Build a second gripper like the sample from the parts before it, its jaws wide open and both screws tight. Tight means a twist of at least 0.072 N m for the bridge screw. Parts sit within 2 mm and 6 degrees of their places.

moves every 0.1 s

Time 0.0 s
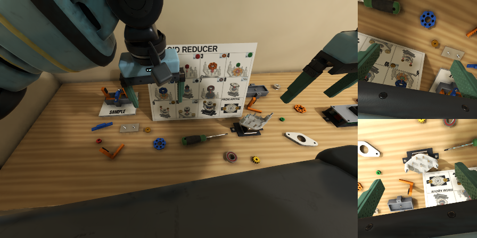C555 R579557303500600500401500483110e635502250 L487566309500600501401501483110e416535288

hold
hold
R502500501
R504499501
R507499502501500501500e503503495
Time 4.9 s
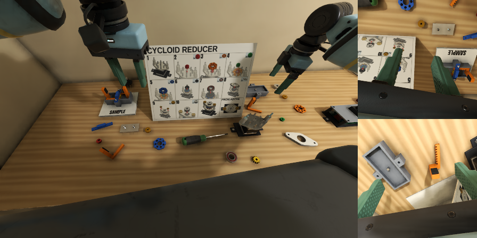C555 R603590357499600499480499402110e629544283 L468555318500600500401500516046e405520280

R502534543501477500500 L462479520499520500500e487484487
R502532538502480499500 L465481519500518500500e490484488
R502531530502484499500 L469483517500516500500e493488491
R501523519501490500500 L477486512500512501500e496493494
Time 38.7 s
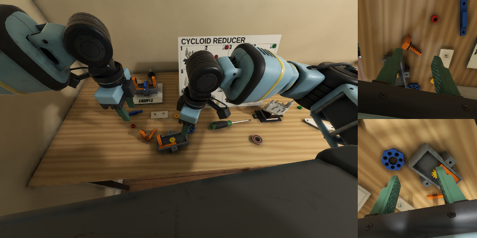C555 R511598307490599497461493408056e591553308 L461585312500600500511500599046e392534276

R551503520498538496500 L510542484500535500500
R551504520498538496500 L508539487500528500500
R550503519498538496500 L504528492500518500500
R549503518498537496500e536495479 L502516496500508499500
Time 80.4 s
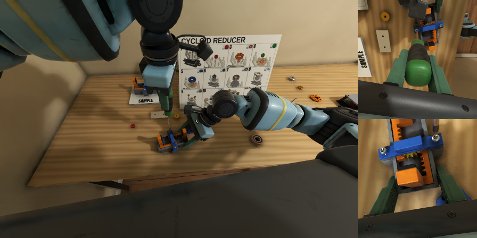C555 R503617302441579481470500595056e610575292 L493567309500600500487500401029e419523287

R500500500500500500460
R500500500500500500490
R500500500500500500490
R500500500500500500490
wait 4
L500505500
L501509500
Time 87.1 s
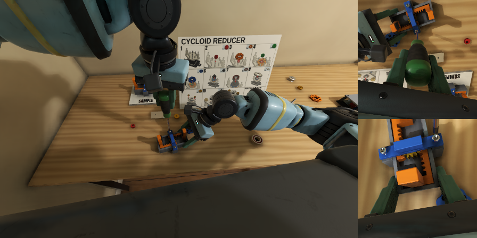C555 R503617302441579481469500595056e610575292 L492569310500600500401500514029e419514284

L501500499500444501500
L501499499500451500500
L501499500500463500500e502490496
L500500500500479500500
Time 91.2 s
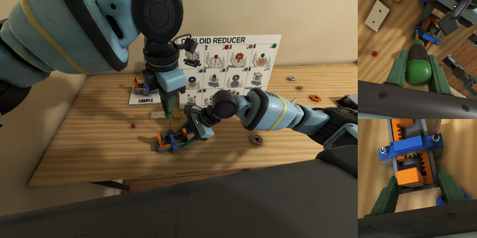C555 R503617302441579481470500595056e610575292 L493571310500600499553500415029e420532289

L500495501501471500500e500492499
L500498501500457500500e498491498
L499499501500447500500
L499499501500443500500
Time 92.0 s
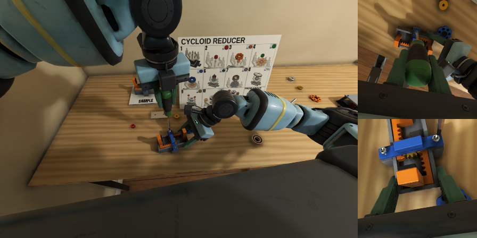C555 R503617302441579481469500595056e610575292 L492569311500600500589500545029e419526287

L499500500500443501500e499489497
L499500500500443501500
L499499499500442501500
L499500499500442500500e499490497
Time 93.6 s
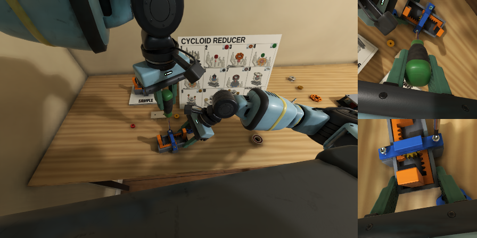C555 R503617302441579481470500595056e610575292 L492569310500600500417500444029e421506281

L499500500
hold
hold
L501502499500500500500
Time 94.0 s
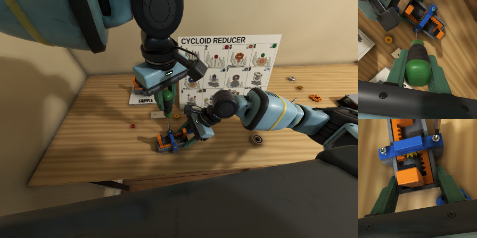C555 R503617302441579481470500595056e610575292 L492569310500600500425500434029e421506281

L502504498
L501507499
L500507500500502500500
L500505500499514500500
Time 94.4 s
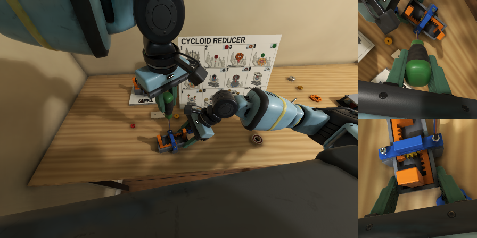C555 R503617302441579481470500595056e610575292 L493571310499600501422500437029e422507281

L500505500499529499500e498509504
L499504500499543499500e495511504
L499504500499553499500e495514505
L499504500499557499500e494516505
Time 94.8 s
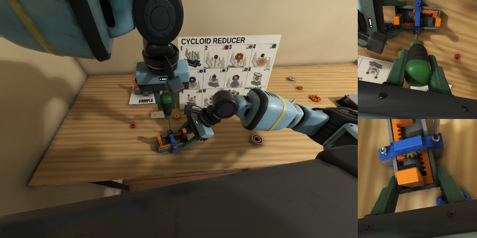C555 R503617302441579481470500595056e610575292 L492571310500600501400500499029e420511283

L499504500499558499500e495516505
L499504501499559500500e496516505
L499504501499559500500e498515505
L499504501499558500500e498513504
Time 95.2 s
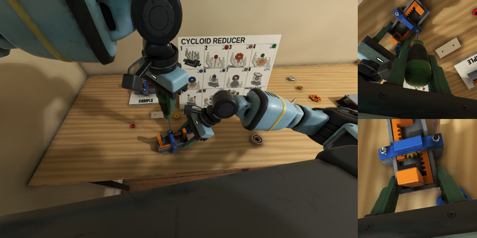C555 R503617302441579481470500595056e610575292 L492571310500600500436500576029e419517285

L499504501499558499500e499513504
L499504501499558500500e499514504
L500504501500558500500e500514504
L500504502500558500500e500511503
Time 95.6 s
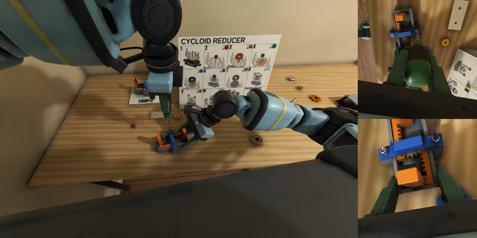C555 R503617302441579481470500595056e610575292 L492571310500600500506500600029e419521286

L500504502500558500500e500512503
L500504501500558499500e500512503
L501504501500558499500e499510502
L501504501500559499500e500508502
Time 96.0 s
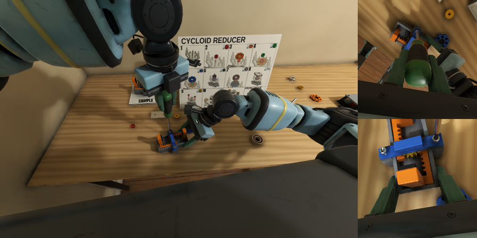C555 R503617302441579481470500595056e610575292 L492571310500600499586500551029e419525287

L501504501500559499500e500509502
L501504500500558499500e500510502
L501504500501558499500e499510502
L501504500500558499500e501511502
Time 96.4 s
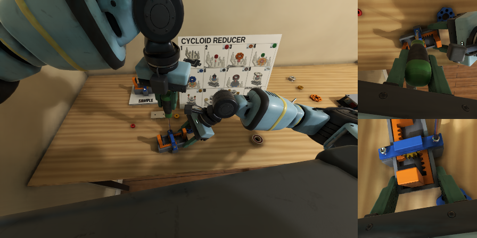C555 R503617302441579481470500595056e610575292 L493571310499600500594500467029e420528288

L501504500500557499500e501510502
L501504500500549499500e499508501
L501504500500537499500e500506501
L500504500500521499500e498504500
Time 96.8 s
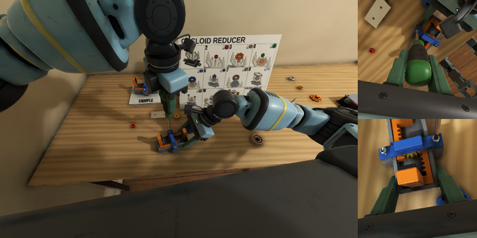C555 R503617302441579481470500595056e610575292 L493571310499600500556500417029e421531289

L500504500500508499500
hold
hold
L500500500
L500496500500498499500
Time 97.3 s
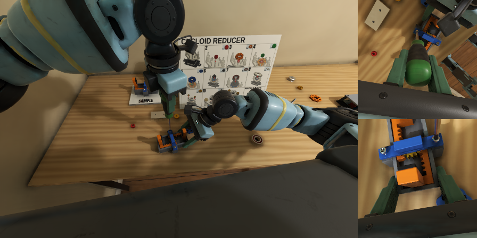C555 R503617302441579481470500595056e610575292 L493572310499600500553500415029e420531289

L500494501500486499500
L500494501500471500500
L500497501500456500500e500493500
L500499501501447500500
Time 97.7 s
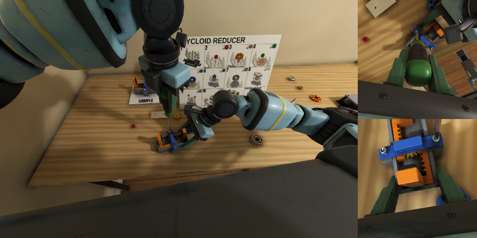C555 R503617302441579481470500595056e610575292 L493570310500600500576500435029e420529288

L499500500500443501500e499492498
L499500500500443501500
L499499501500443501500e500491498
L499500500500442500500
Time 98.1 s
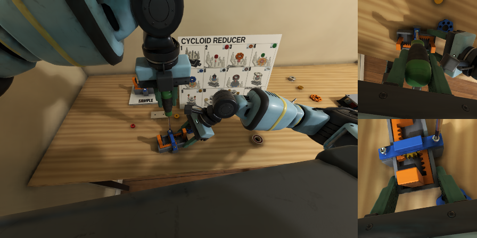C555 R503617302441579481470500595056e610575292 L493569310500600500597500525029e420525287

L499500500501442500500e497491497
L498500500500442501500
L499499499500442501500e500489497
L499500499500442500500
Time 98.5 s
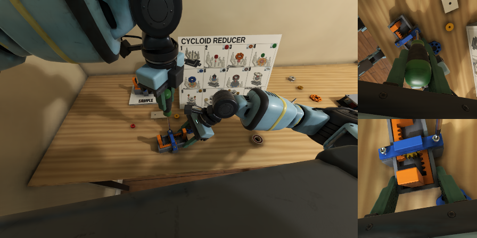C555 R503617302441579481469500595056e610575292 L492569310500600500552500585029e419521286

L499500499500443500500e499487496
L499500499500443500500
L500499499500442501500
L500500498500442501500e500489496
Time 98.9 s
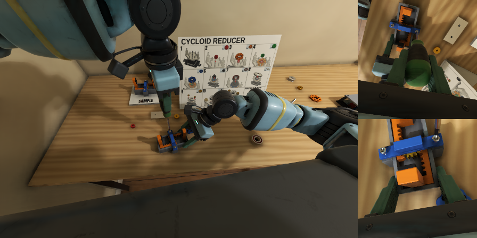C555 R503617302441579481470500595056e610575292 L492570310500600500458500591029e419517285

L501500499500442500500
L501499499500442500500e502486495
L501500499500442500500
L501500499500443501500
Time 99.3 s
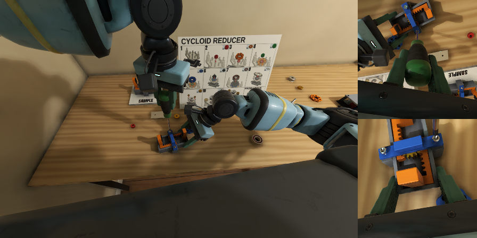C555 R503617302441579481470500595056e610575292 L492570309500600500403500526029e420511283

L501500500500443501500e504485494
L501499500500443501500
L501499500501452500500
L500500500501463500500e503489495
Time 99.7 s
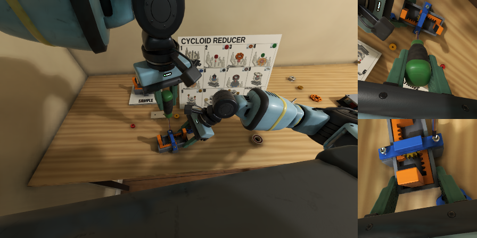C555 R503617302441579481470500595056e610575292 L493569309500600500415500448029e422506281

L500500500500479500500
hold
L500499500500499500500
hold
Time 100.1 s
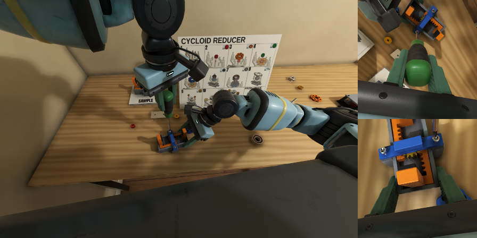C555 R503617302441579481469500595056e610575292 L493569309500600500426500433029e422504280

hold
L500502500
L500504501
L500506501
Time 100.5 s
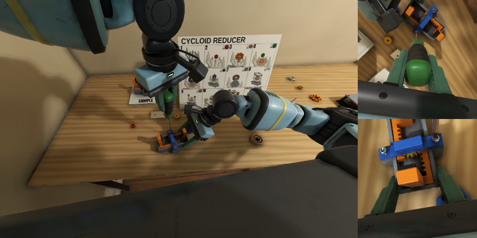C555 R503617302441579481470500595056e610575292 L493570310500600500426500433029e422504280

L500507500500502500500
L500505500500514500500
L499505500499529500500
L499505500499543499500e494513505
